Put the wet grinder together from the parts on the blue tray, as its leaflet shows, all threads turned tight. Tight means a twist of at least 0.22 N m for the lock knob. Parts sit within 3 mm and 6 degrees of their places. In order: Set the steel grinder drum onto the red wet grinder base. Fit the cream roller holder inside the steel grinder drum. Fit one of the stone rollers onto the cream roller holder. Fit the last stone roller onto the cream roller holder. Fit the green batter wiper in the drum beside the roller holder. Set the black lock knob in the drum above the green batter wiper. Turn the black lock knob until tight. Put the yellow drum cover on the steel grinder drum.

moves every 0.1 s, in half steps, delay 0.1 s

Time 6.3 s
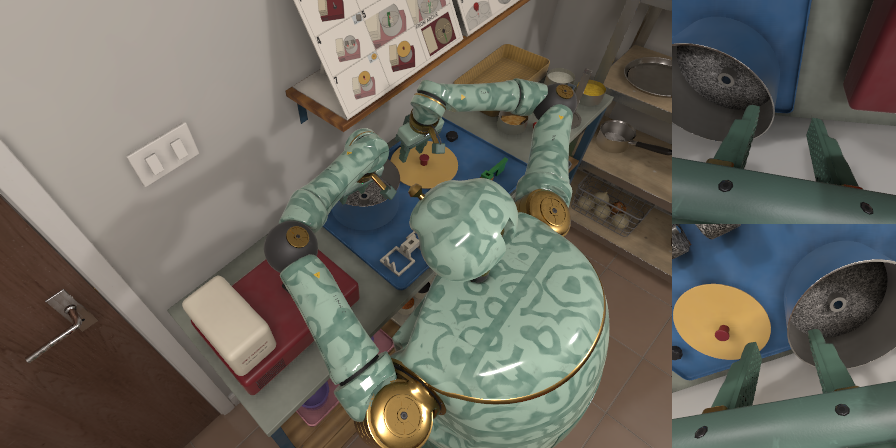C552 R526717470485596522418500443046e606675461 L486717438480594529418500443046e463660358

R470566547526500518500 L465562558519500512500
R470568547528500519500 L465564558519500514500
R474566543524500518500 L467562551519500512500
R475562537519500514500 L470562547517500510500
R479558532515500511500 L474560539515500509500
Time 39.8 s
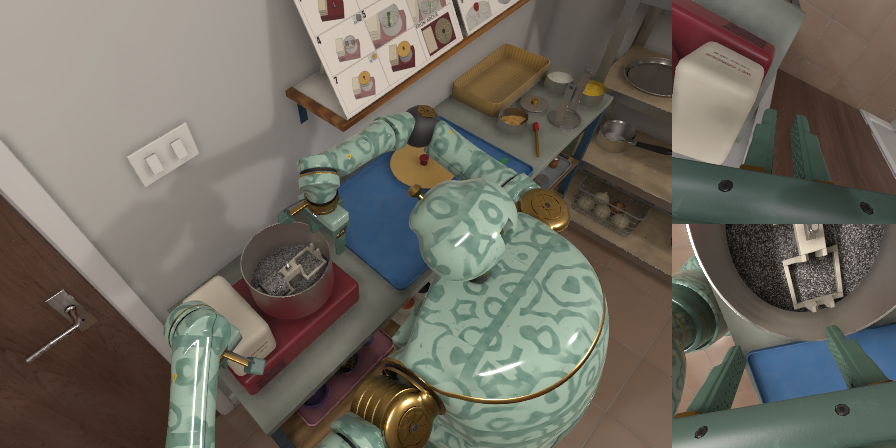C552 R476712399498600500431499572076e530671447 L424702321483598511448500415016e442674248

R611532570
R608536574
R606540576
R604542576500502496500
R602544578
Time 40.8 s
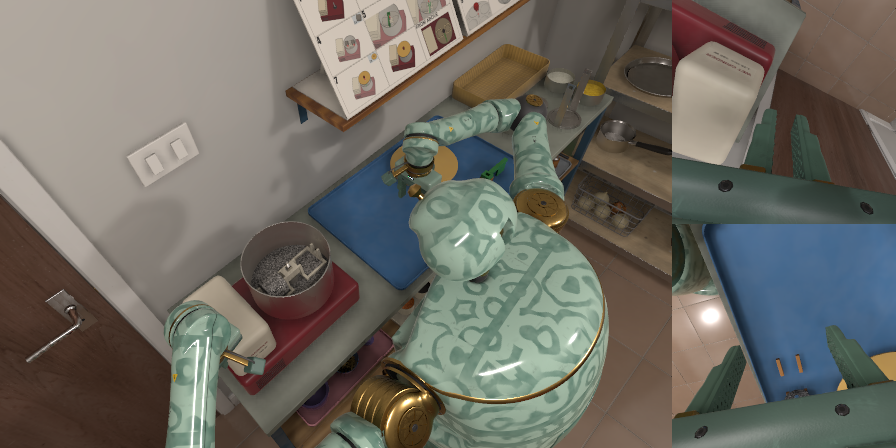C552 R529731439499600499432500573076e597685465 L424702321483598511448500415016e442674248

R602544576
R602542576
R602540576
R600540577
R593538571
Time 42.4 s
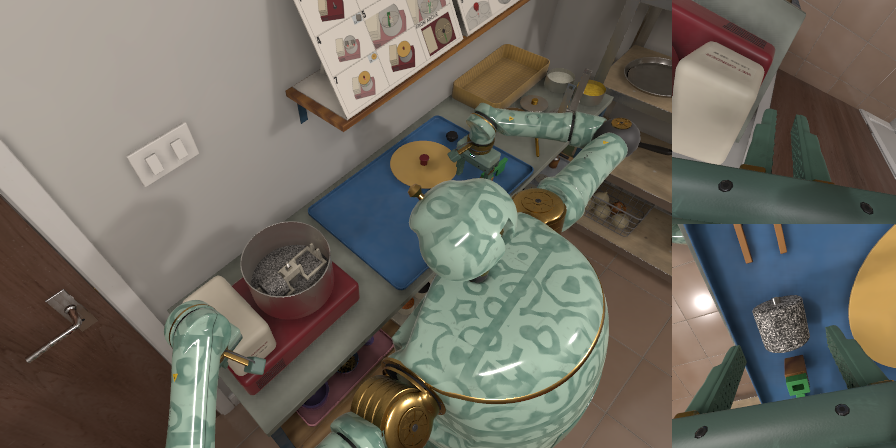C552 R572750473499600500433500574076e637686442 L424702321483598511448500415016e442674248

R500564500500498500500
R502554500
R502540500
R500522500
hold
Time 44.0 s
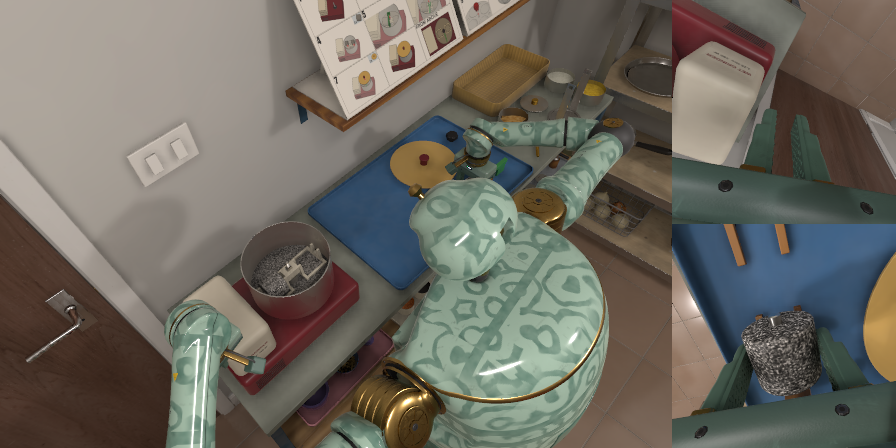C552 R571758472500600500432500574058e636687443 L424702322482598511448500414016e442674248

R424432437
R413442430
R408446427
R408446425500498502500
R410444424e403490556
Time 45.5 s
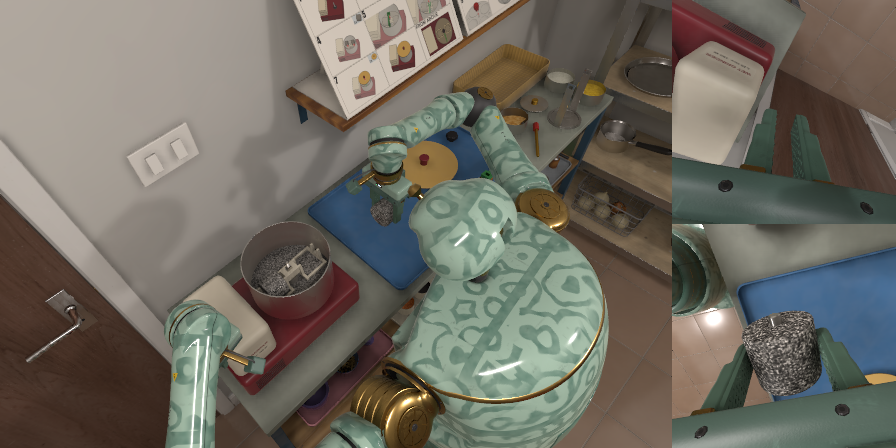C552 R505713417500600500431500573058e559674463 L424702321482598511448500414016e442674248

R396458440
R385472455
R378486470
R374498482500498502500
R387516491
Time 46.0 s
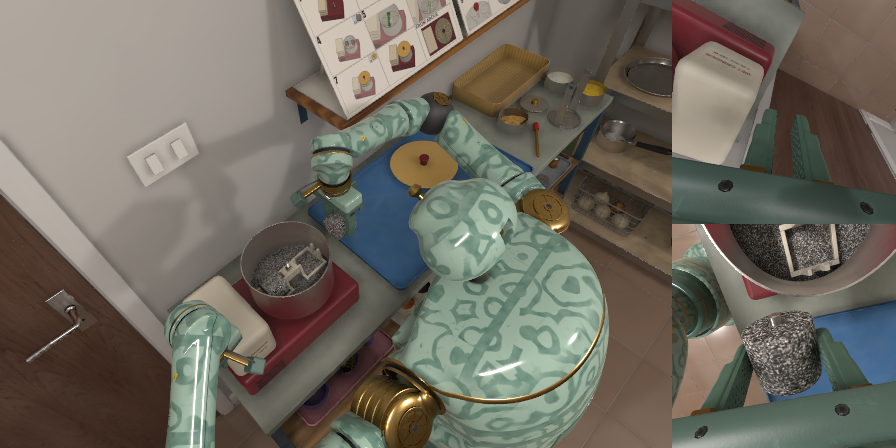C552 R477705403501600500431501573058e533666447 L424702321482598511448500414016e442674248

R411542495
R443558497e461542474
R474560501
R494542501
R500520500
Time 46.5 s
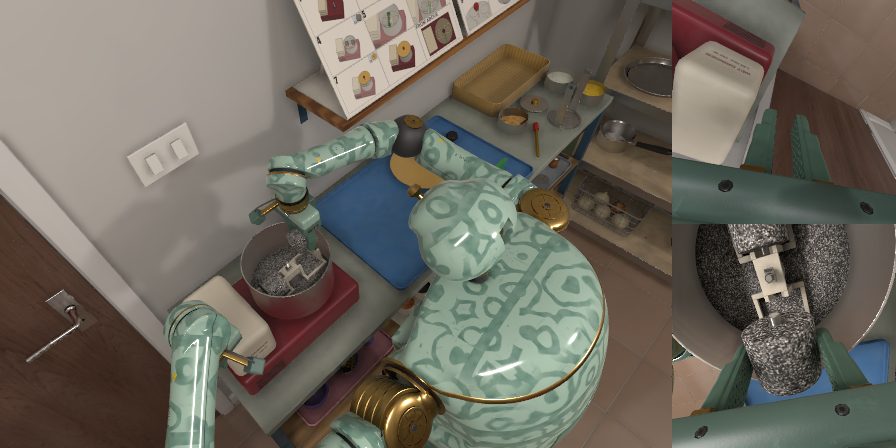C552 R457716401500600500431500572058e520671437 L424702321483598511448500415016e442673248

hold
hold
R502496500
R502508500
R504528498
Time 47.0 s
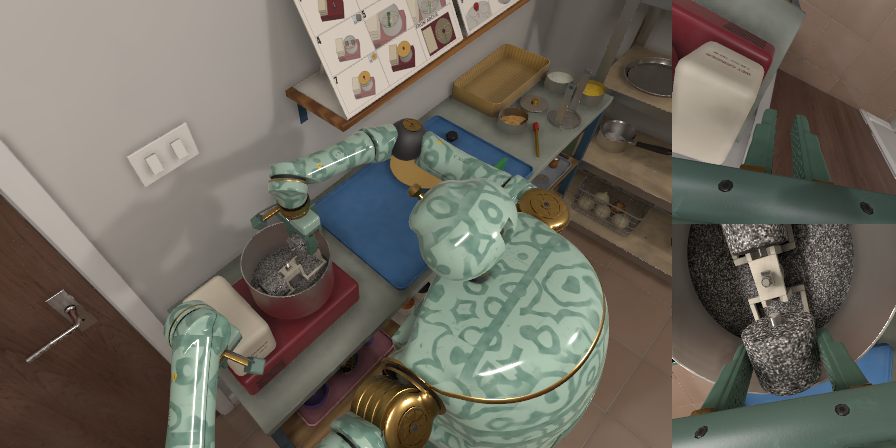C552 R457719401500600500431500572058e520673437 L424702321483598511448500415016e442674248

R504542498
R502542498
R502540498
R502540498
R502536500
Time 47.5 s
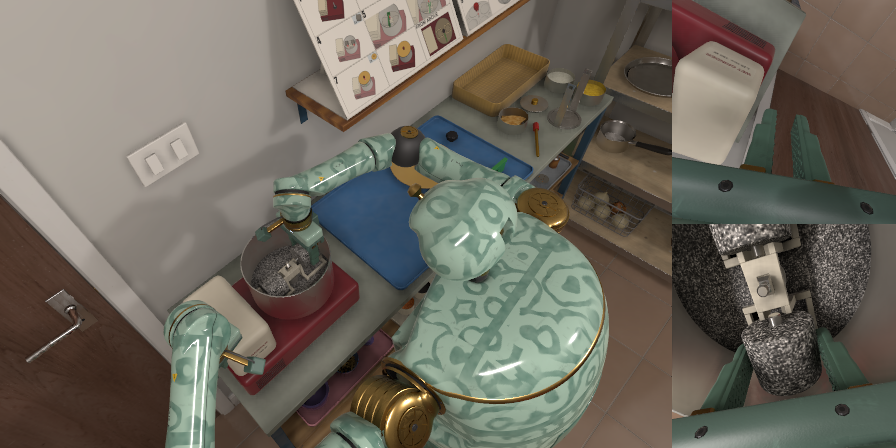C552 R458730401499600500431500572058e520680439 L424702321483598511448500415016e442674248

R502528500
R502518500
hold
hold
hold
R500502500500500500515
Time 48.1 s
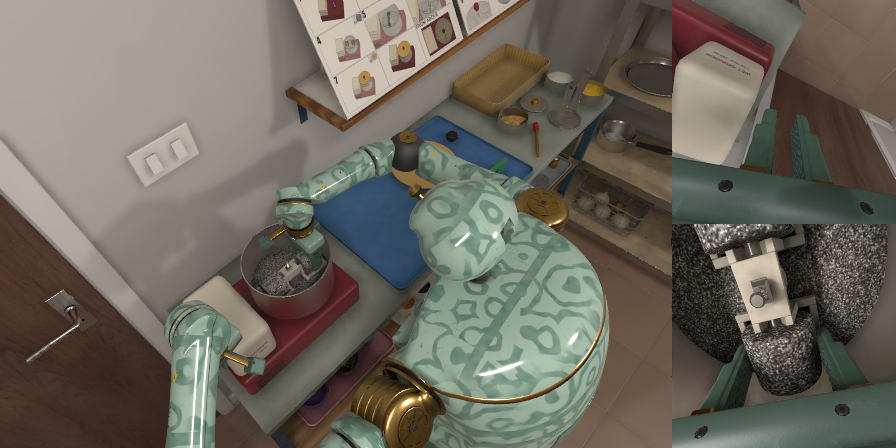C552 R458736401499600500431500572058e520684439 L424702321483598511448500415016e442673248

hold
hold
hold
R502494500
R502472500
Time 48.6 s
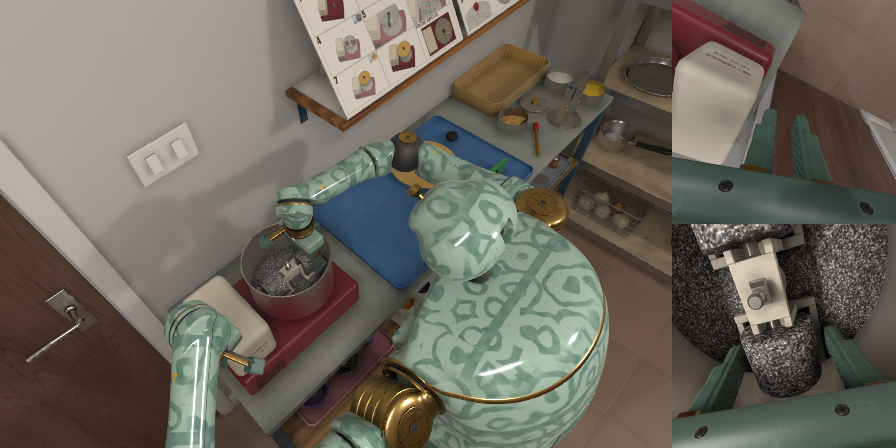C552 R458736401500600500431500572073e520684439 L424702321483598511448500415016e442674248

R502446500
R500418498e501454494
R504402498e503442492
R524400500e516438502
R551414503e532446519
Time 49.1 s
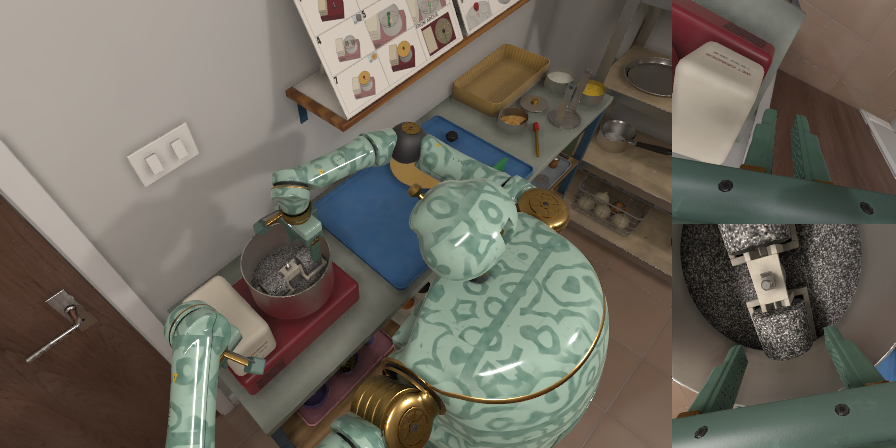C552 R458721401499600500431500572073e520675438 L424702321483598511448500415016e442674248

R585448508e553474545
R614484513e571502565
R623508528e583516572
R623518542500502498500e591526569
R614526555e601530565
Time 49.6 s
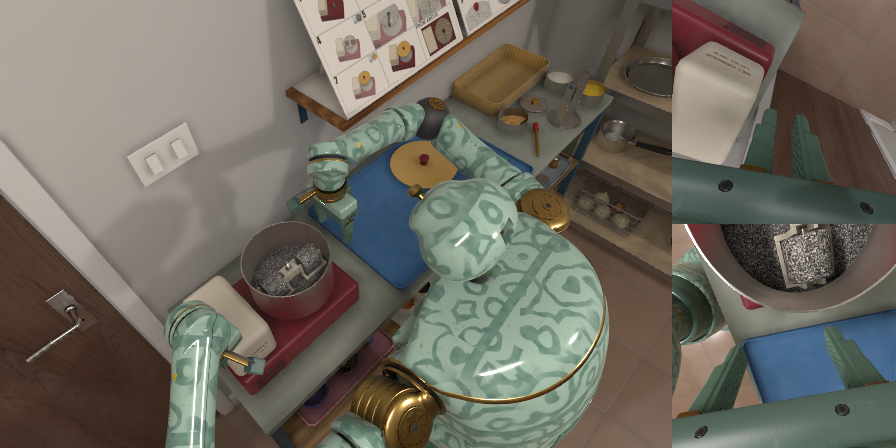C552 R480709404499600500431499572073e535669450 L424702321483598511448500415016e442674248

R609532566
R604534574
R602536578
R600536579
R600536577
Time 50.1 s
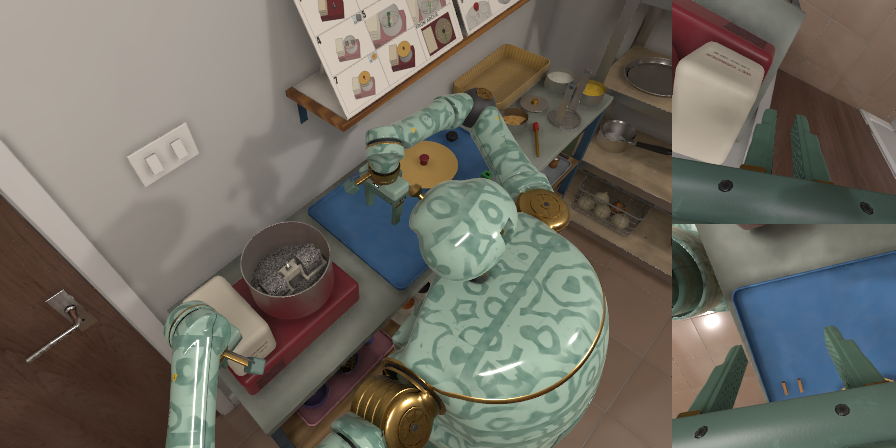C552 R508717422498600500431499572073e566677465 L424702321483598511448500415016e442674248

R600536579500502498500
R600536581
R600536579
R600536579
R602536578
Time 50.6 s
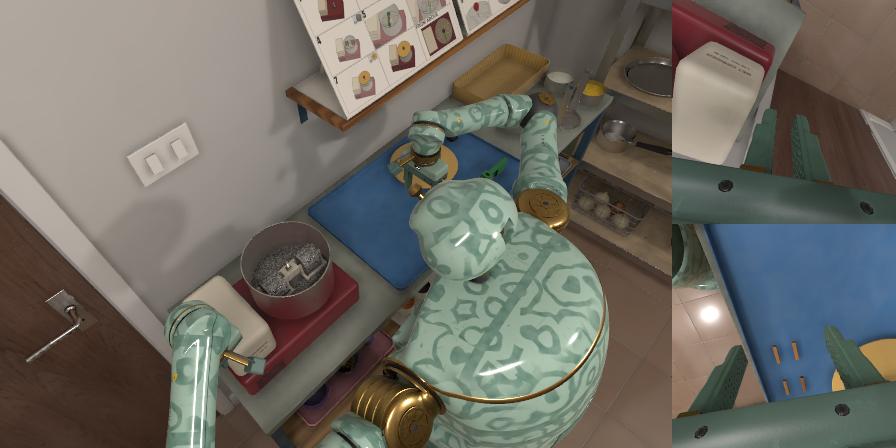C552 R533726443499600500432499573073e603683463 L424702321483598511448500415016e442674248

R600536579
R600536579
R600536579502502498500
R602536580
R600536579e553508451
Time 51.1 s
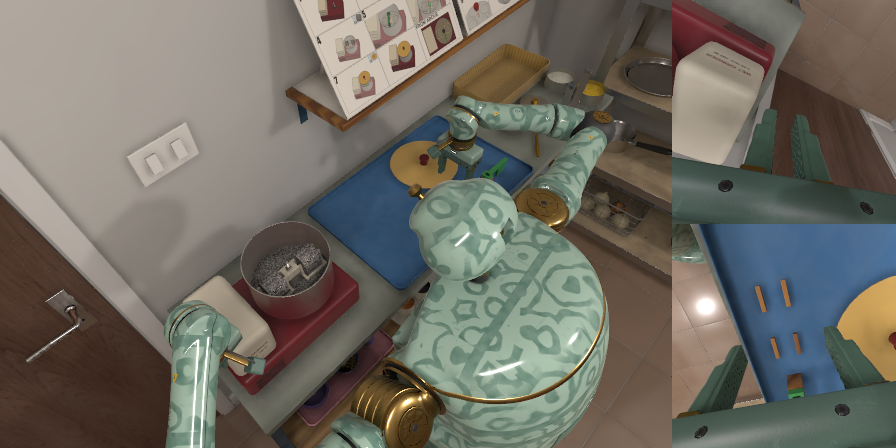C552 R558735464499600499432500573073e630687449 L424702321483598511448500415016e442674248

R600536579
R600536581
R600536579
R596534573e513502485
R576526559e505504493
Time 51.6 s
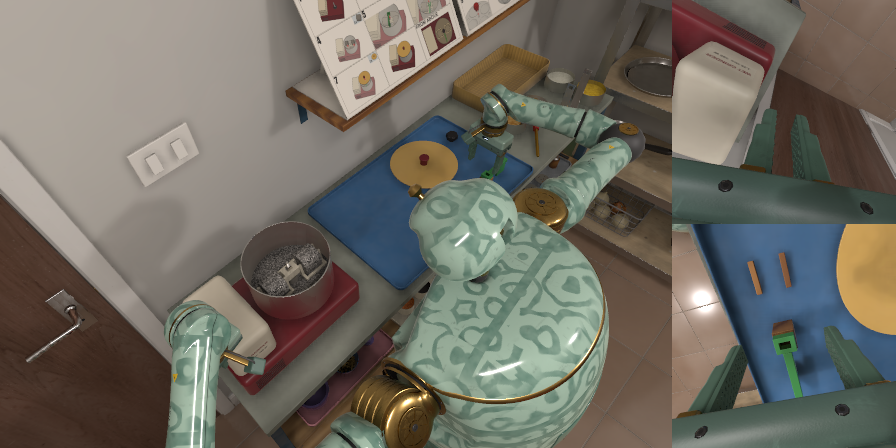C552 R583744485499600499432499574073e640687439 L424702321483598511448500415016e442674248

R554518543502502498500e502502498
R530510521
hold
hold
hold
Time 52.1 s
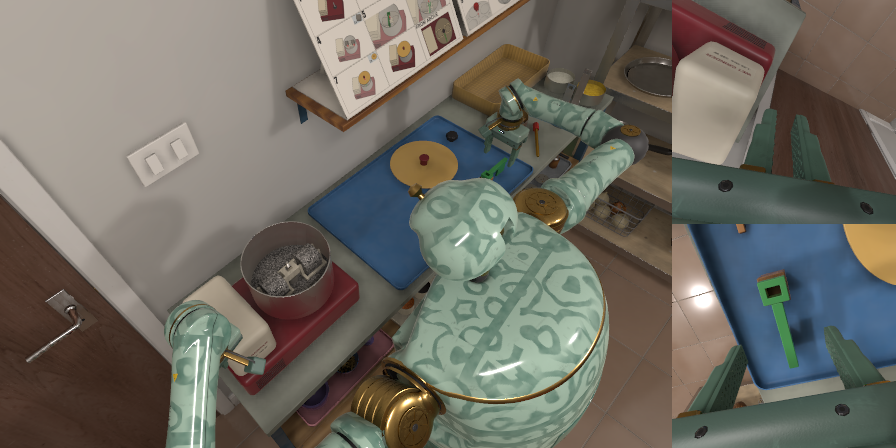C552 R595748494499600500433500574073e641688438 L424702321483598511448500415016e442674248

hold
hold
R498500500
hold
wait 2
R500514500500500500467
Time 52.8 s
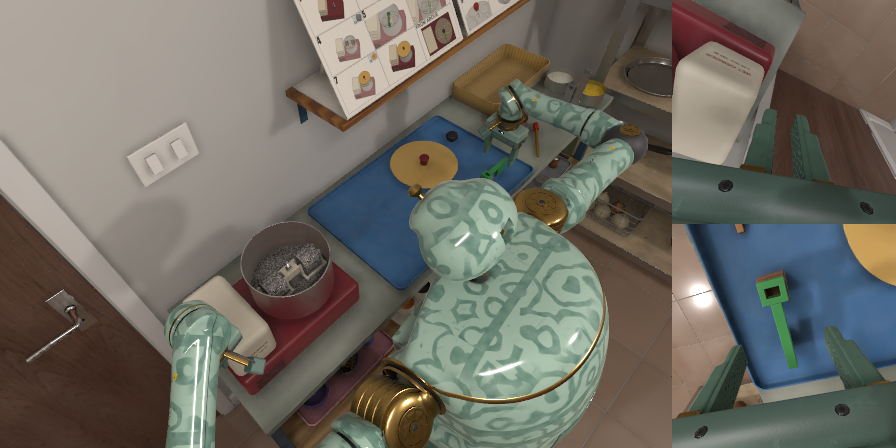C552 R595749494500600500433500574073e641688438 L424702321483598511448500415016e442674248

R500532500
R502546500
R502550500500498500500
R500544500
R500534500
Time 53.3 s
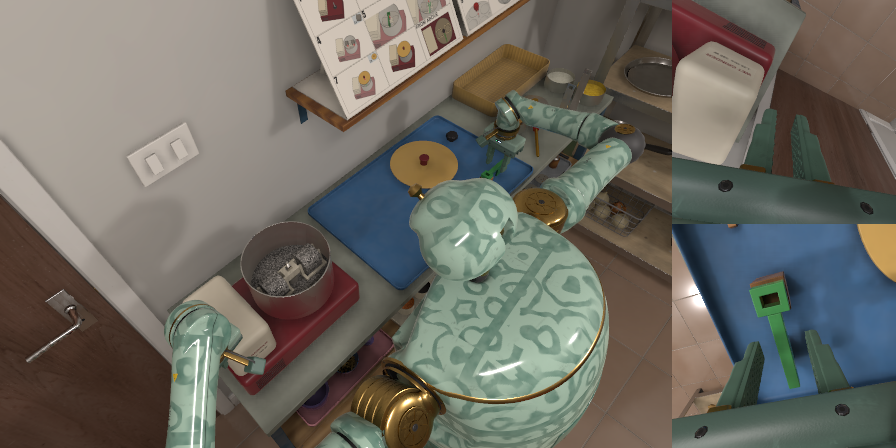C552 R595759495500600500432500574040e640688439 L424702321483598511448500415016e442674248

R500518500
hold
hold
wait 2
R502498500500500500460
hold
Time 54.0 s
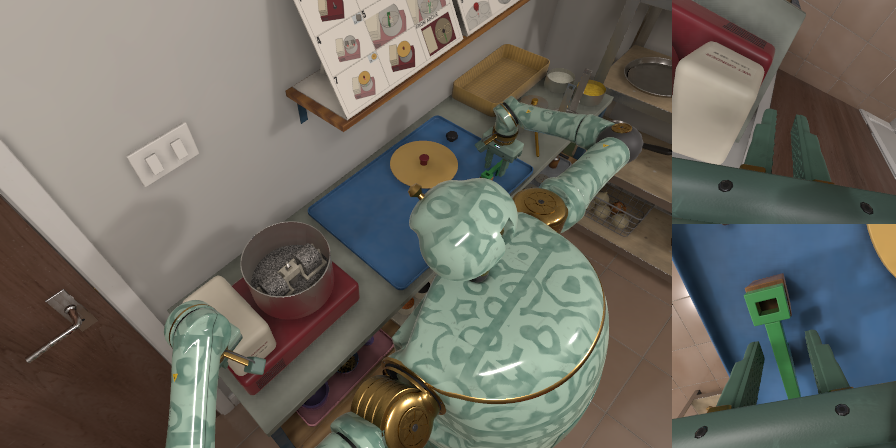C552 R595762495500600500432500574040e639689440 L424702321483598511448500415016e442674248

hold
hold
R500486498
R498462498
R485442487500506500500e507500491
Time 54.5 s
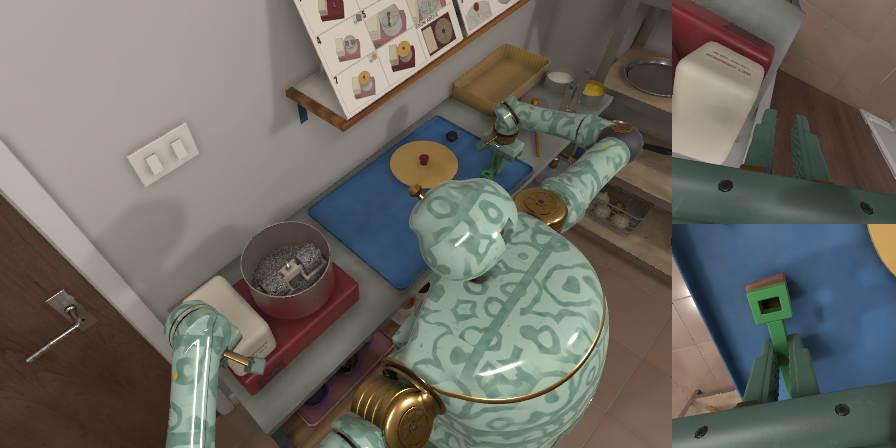C552 R595761495500600500432500574011e639688439 L424702321483598511448500415016e442674248

R461430468500514500500e505502493
R437434448500520500500e502500498
R419446432500524500500e493500509
R410456422498528500500
R404458419498530502500
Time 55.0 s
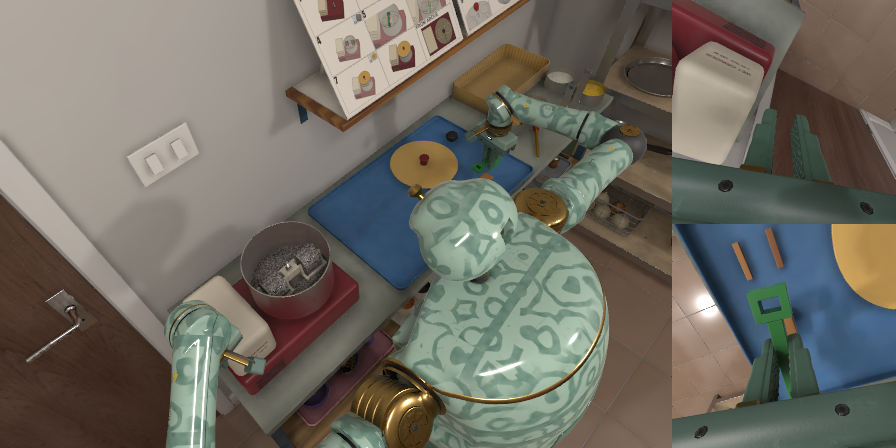C552 R583745485500600501443499582011e640688438 L424702321483598511448500414016e442674248

R406458421498530502500
R404458419498530500500
R404458419498530500500
R404458419498530502500
R404458419498530502500
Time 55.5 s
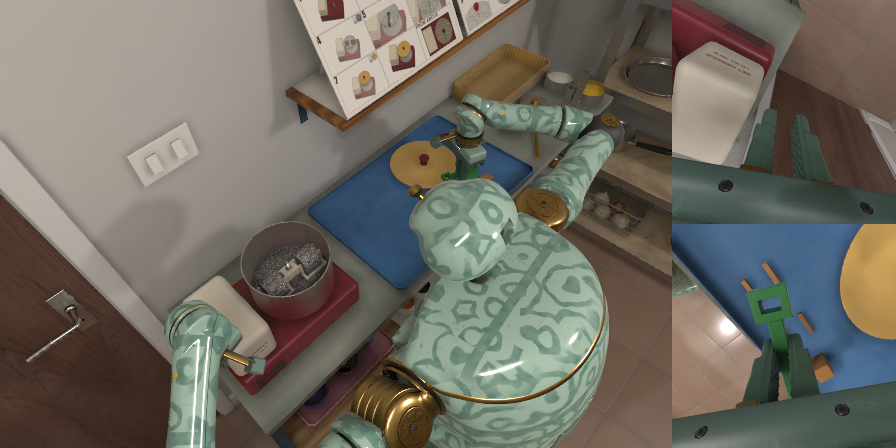C552 R559734464500600501467500594011e630687449 L424702321482598511448500414016e442674248

R406458419498530500500e402476562
R404458419498530500500e389472555
R404456419500532502500e380472548
R406458419498530502500e371474537
R403458417498530502500
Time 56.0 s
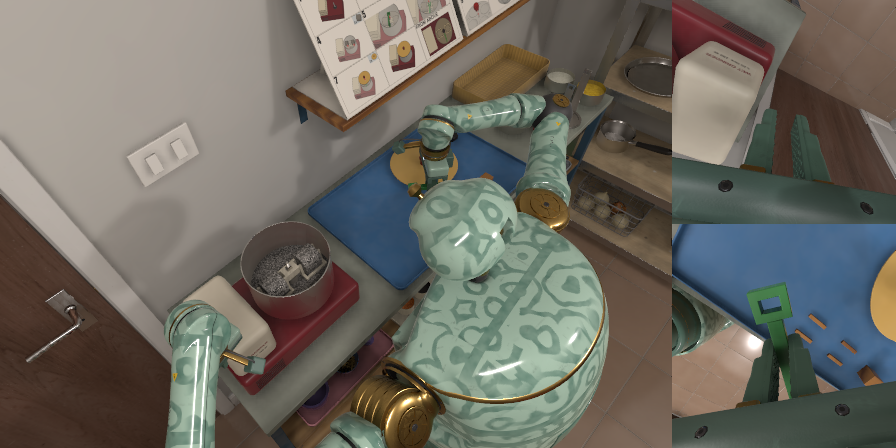C552 R535723443500600501494499600011e603681463 L424702321482598511448500414016e442674248

R404458419498530500500
R404458419498530500500
R404458419498530502500
R406458419498530502500
R404460419498530502500
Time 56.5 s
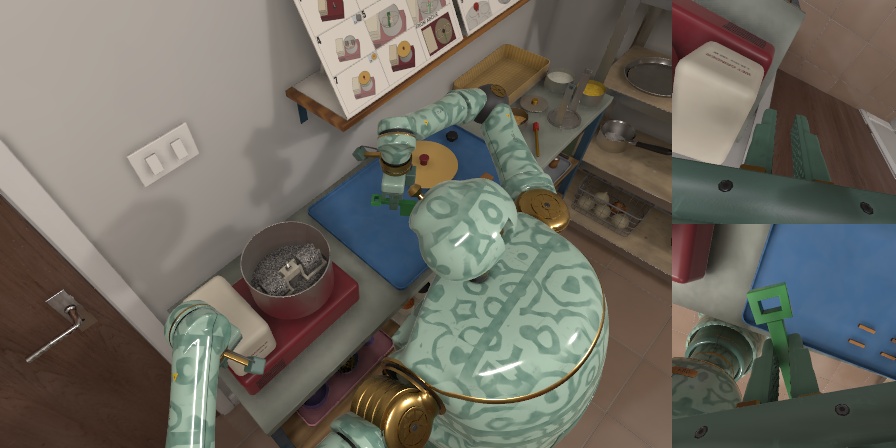C552 R510712422500600501521499598011e566674464 L424702321482598511448500414016e442674248

R400462421498530502500
R396470426500530502500
R393482430500530502500
R385492435498532502500
R380498439498532502500
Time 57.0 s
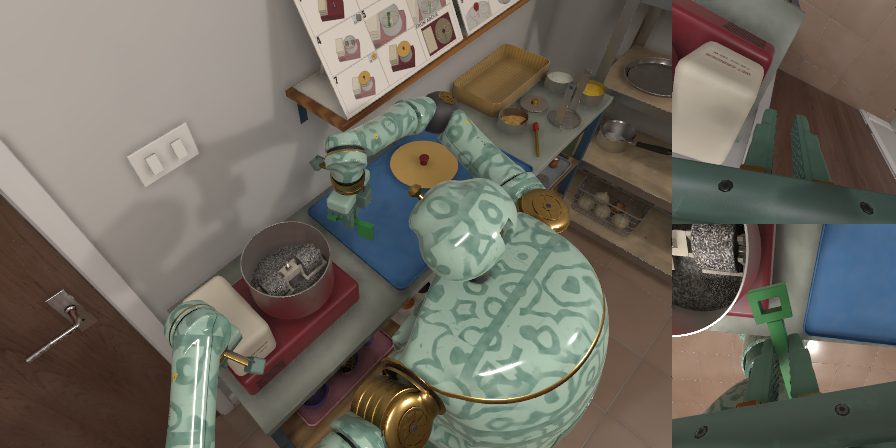C552 R484704402500600501547499588011e535667450 L424702321482598511448500414016e442674248

R382502445500530502500
R386504447500528502500
R401504453500524502500
R424502463500520504500
R454502478500512504500
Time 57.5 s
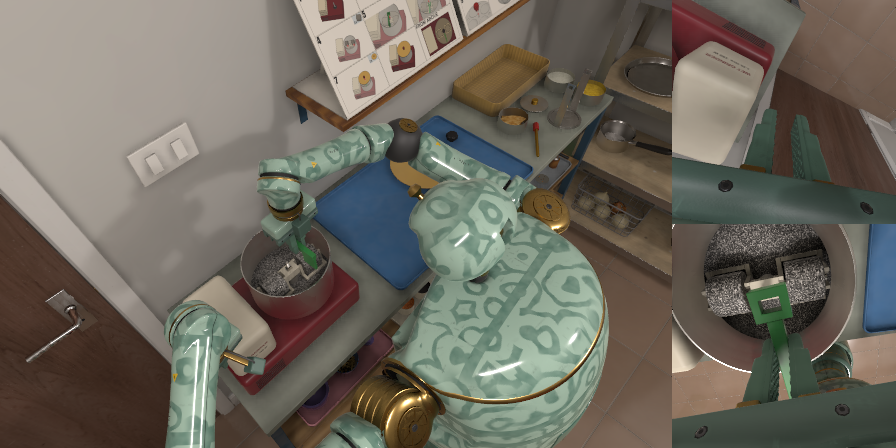C552 R455704387501600500568499573011e514665426 L424702321483598511448500414016e442674248

R479500492
R494500499
hold
hold
R522506496e502516518
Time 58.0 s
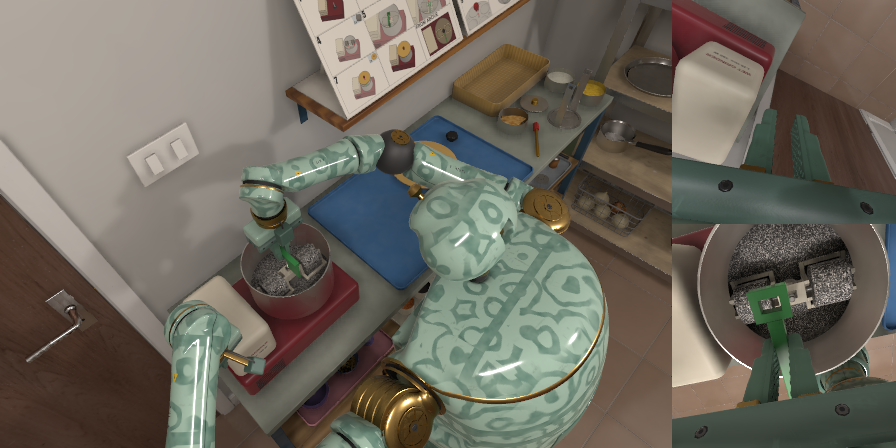C552 R449704384499600500572500569011e511665419 L424702321483598511448500415016e442674248

R539518492e509524535
R536542495
R520564496
R508572497500498498500
R502564498
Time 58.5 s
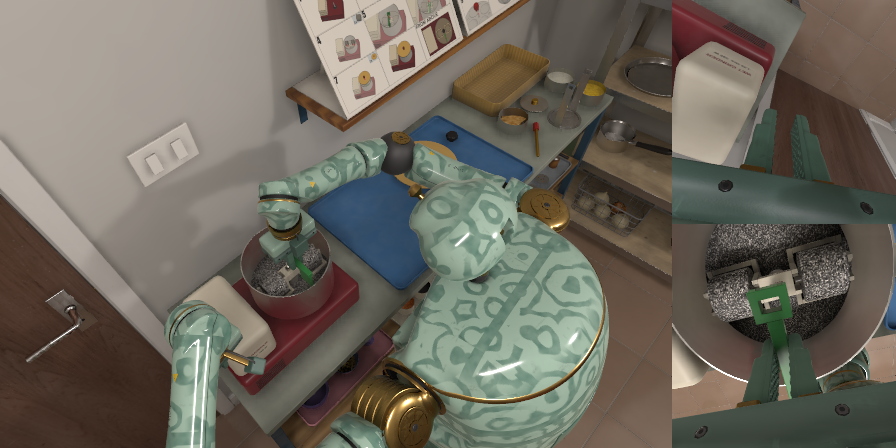C552 R455715383499600500572500570011e513672426 L424702321483598511448500415016e442674248

R502546500
R502528500
R500518500
R500518500
R500524500
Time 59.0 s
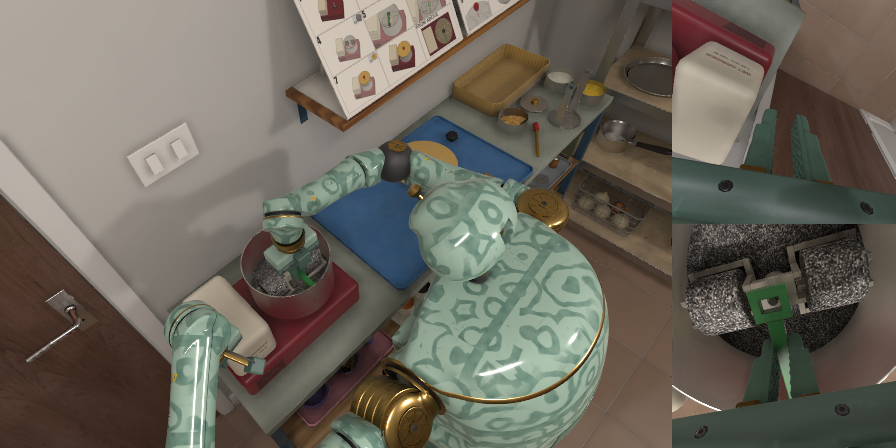C552 R455725383500600500571500570011e512680427 L424702321483598511448500415016e442674248

R502526500
R502524500
R502520500
R500512498
R500504500
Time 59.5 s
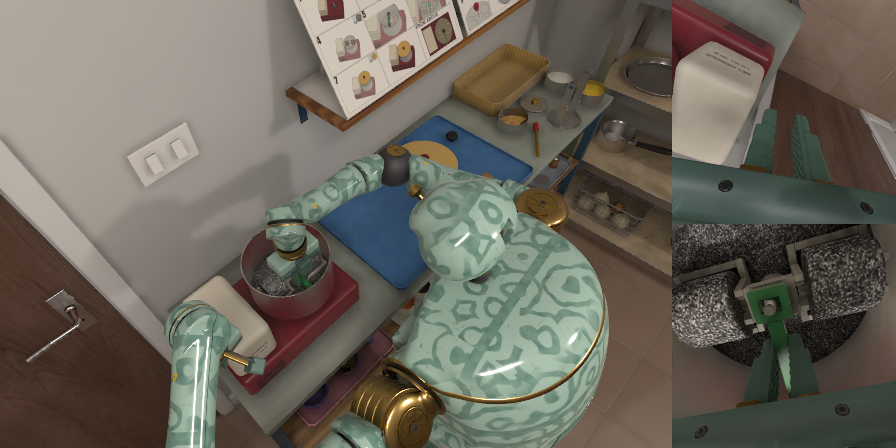C552 R455731383500600500571500570011e512684428 L424702321483598511448500415016e442674248

hold
hold
R500502500500500500539
hold
hold
hold
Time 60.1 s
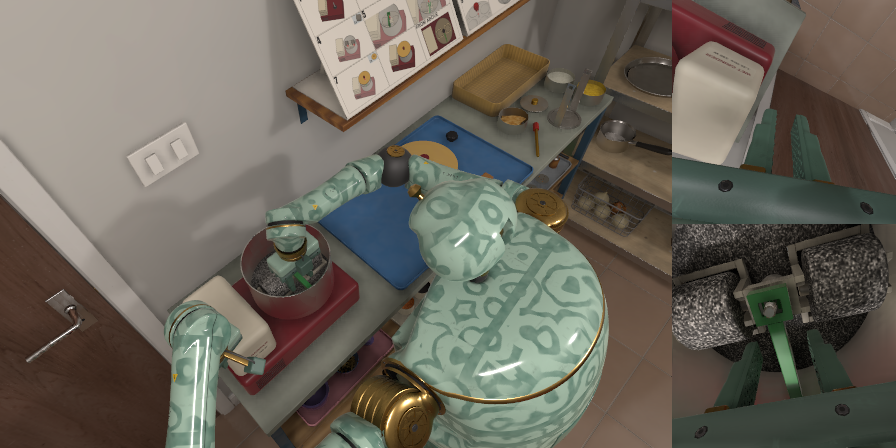C552 R455731383499600500571500570050e512684428 L424702321483598511448500415016e442674248

R502484498
R502460500
R504432502
R513410507500496500500
R538418522500490500500
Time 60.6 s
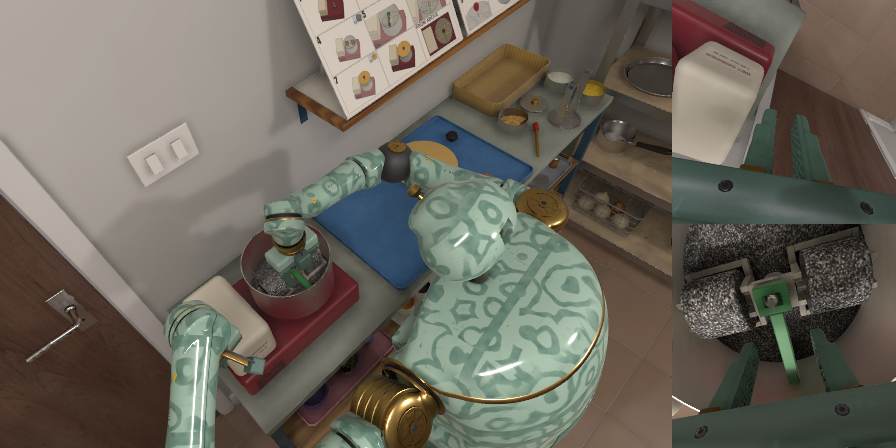C552 R456724383500600500571500570050e512679428 L424702321483598511448500415016e442674248

R575450547502480498500e548472562
R599482565504472496500e566492582
R608498574504468496500e579502587
R610506576504466496500
R606516578504468496500
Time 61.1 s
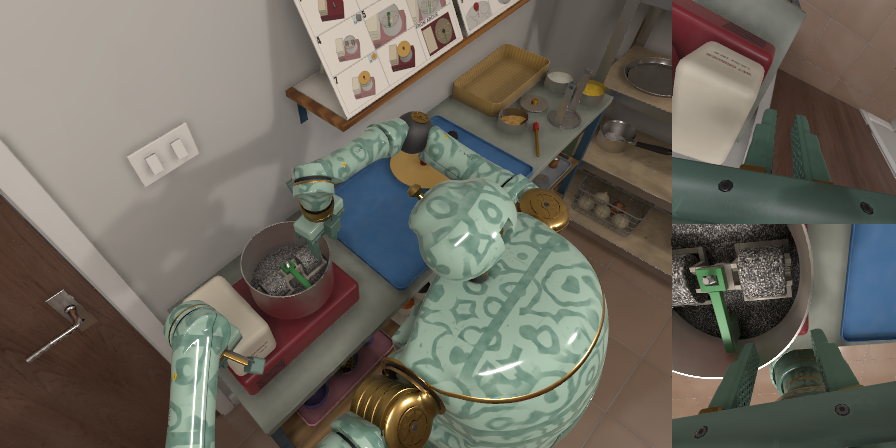C552 R474712396500600502557498582050e526672443 L424702321483598511448500415016e442674248

R602524582503468494500
R597530587503468494500
R593534587501468494500
R591538590503466494500
R589538588503466494500
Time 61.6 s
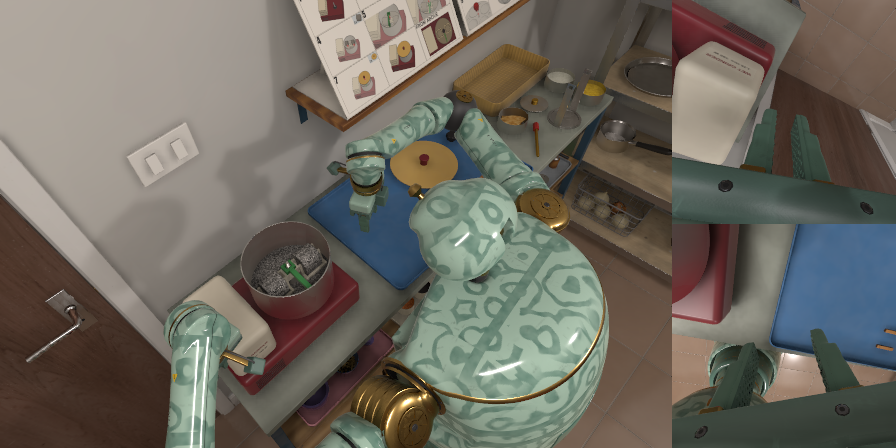C552 R499718418502600505531495595050e554674461 L424702321483598511448500415016e442674248

R591538590503468494500
R591540590501468494500
R591540590501468494500
R589538590504468496500
R589538590504468496500
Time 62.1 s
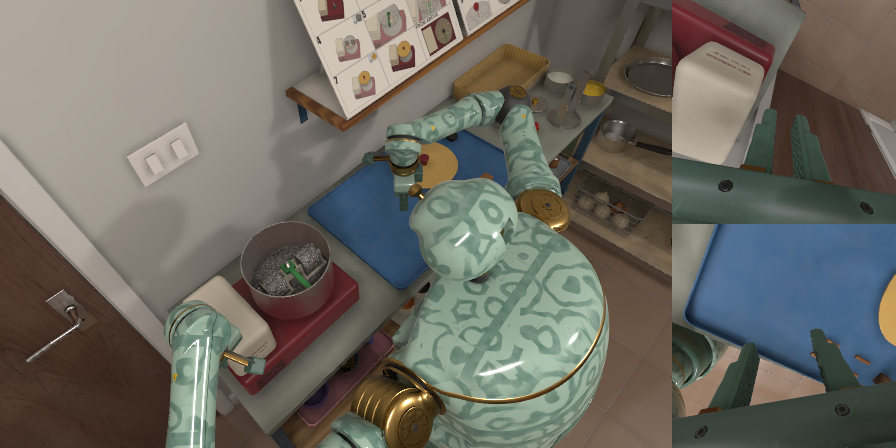C552 R522728442504600507502493600050e587678466 L424702321483598511448500415016e442674248

R589538590503468494500
R589538590503468492500
R591538590503468492500
R591538590501468494500
R589538592501468494500
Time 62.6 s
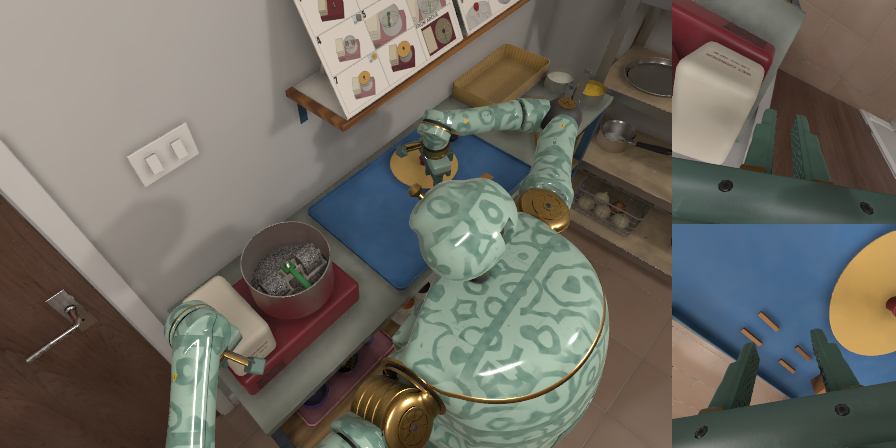C552 R544738465506599511473491596050e614684459 L424702321483598511448500415016e442674248

R588540594503468492500
R580538599503468492500
R571534606503466492500
R557530615503466492500
R542526622503466492500
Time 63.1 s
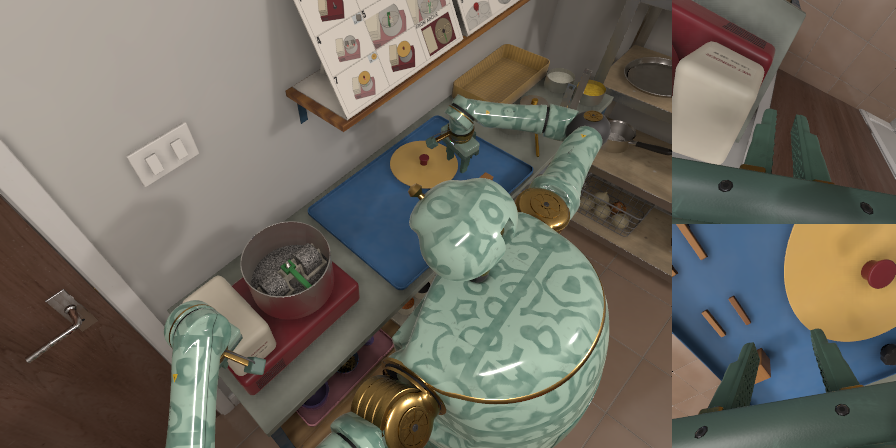C552 R565747491508599514446493584050e626688452 L424702321483598511448500415016e442674248

R526522626501466492500
R511518630501466492500
R502516628503468492500e416492544
R500514629503468492500
R501508610503474492500
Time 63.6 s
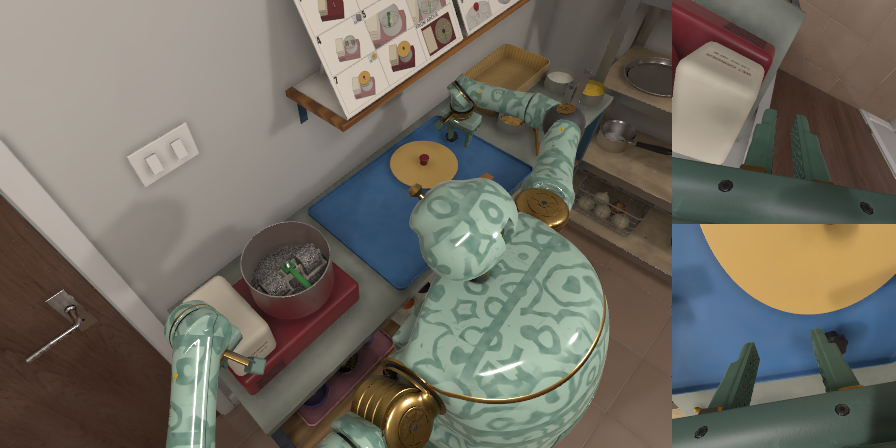C552 R570753523509598516423497564050e612687460 L424702321482598511448500415016e442674248

R500508586503480494500
R499504552504486496500
R500502524
hold
hold
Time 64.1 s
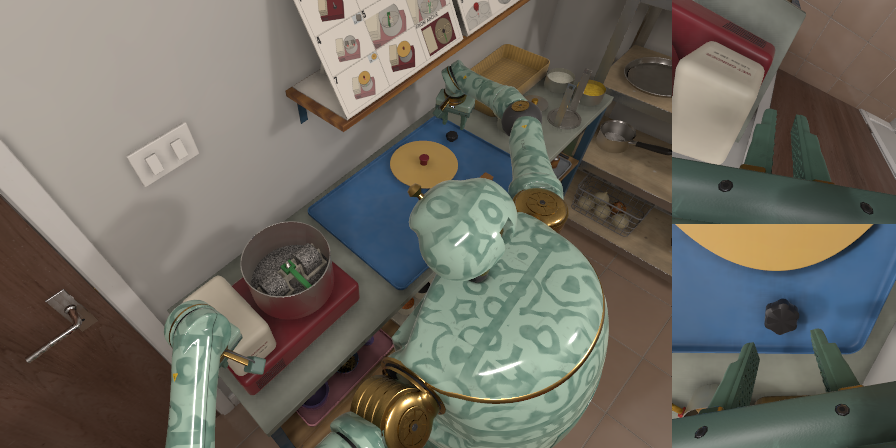C552 R570755542511598519414500551050e592689466 L424702321483598511448500415016e442674248

hold
R500524500
R500550500
R500560500
R500550500
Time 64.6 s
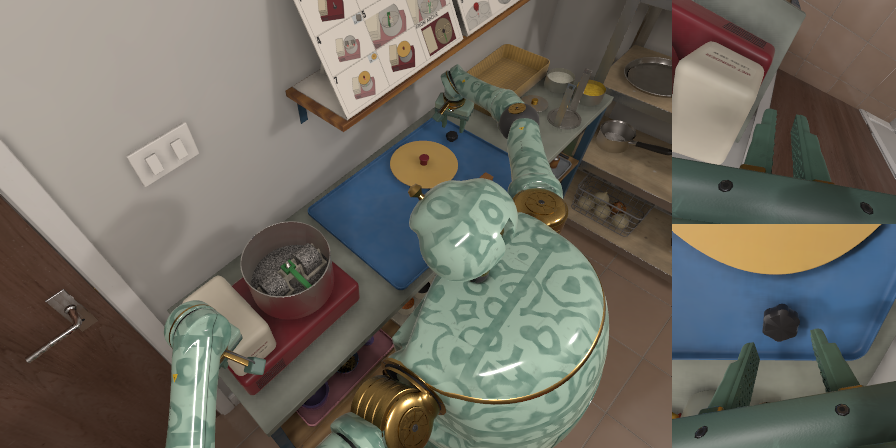C552 R570760542511598519414500551050e590692466 L424702321483598511448500415016e442674248

R502528500
hold
hold
hold
R500500500
R500500500500500500460
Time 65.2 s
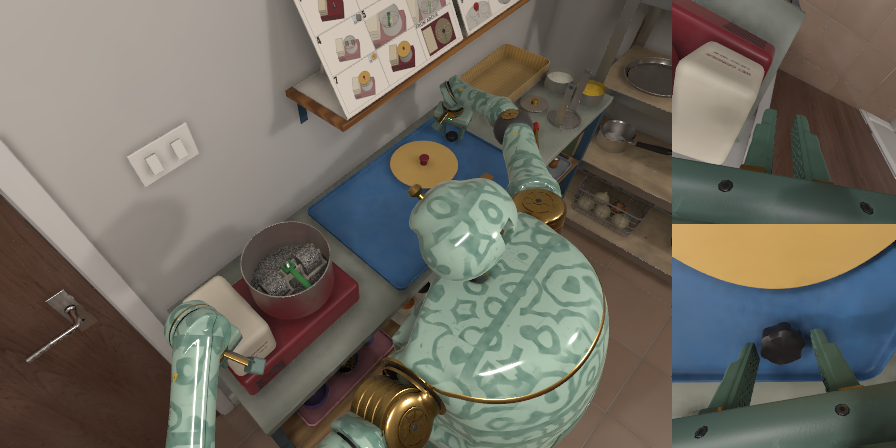C552 R570767542511598519414500551050e588695466 L424702321483598511448500415016e442674248

R500500498500500500460
R500498498500500500463
hold
R502494500
R500472498
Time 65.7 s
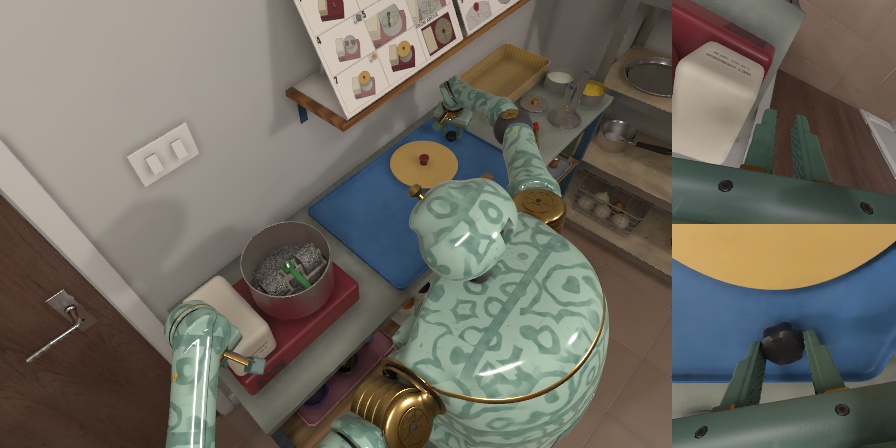C552 R570767542511598519414500551036e588695466 L424702321483598511448500415016e442674248

R501450492500498500500
R500438462498492500500
R501442428498486500500
R504454397496480500500
R502464377494474501500
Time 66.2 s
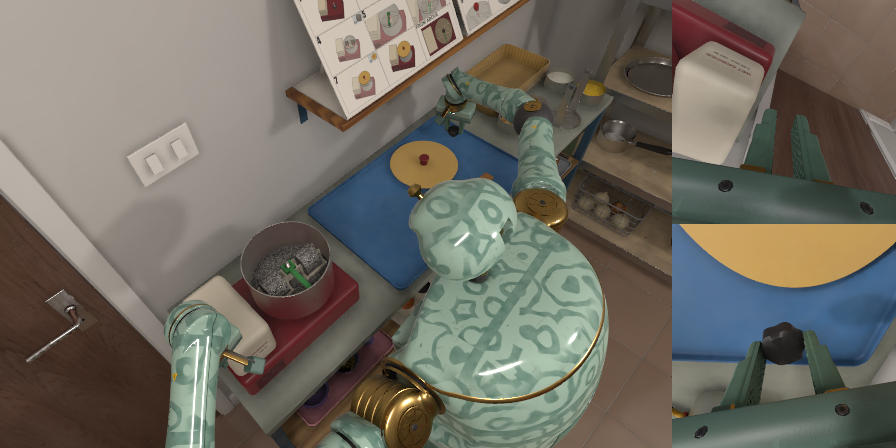C552 R570756535510597520411500546036e602688464 L424702321483598511448500415016e442674248

R497472370494472501500
R493472366494472501500
R481470369494470501500
R465466373494470501500
R446464379494470501500
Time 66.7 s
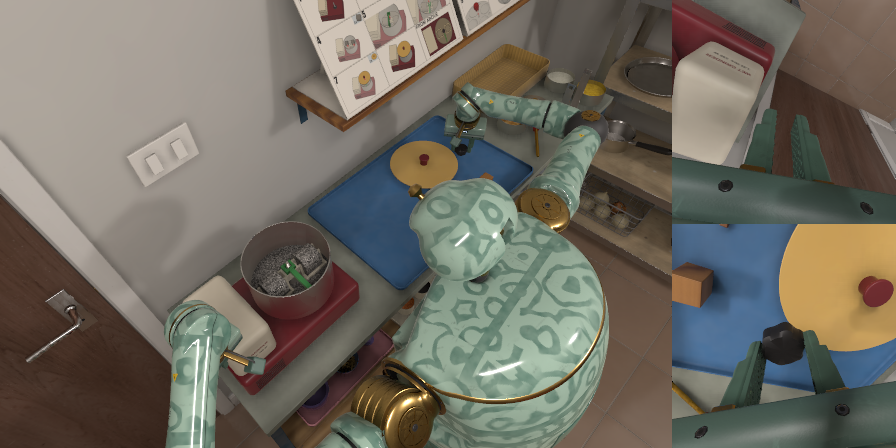C552 R569747502505598519403501522036e626688451 L424702321483598511448500414016e442674248

R433462388494470501500
R419462395496470500500
R412462404496470500500
R406460405496470502500
R406460407496472502500e424468544
